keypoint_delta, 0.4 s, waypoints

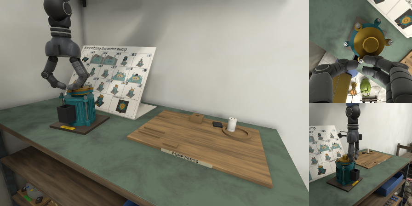R -317 139 563, 0 100 -1, 100 0 10, 10, tips 0 -17 158, 15 16 160, -15 15 159. Base. Camera 303, 1 30 95, 100 -4 0

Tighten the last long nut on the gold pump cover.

R497478512496500508505500491t500498500i500502499m500503501 B500500500
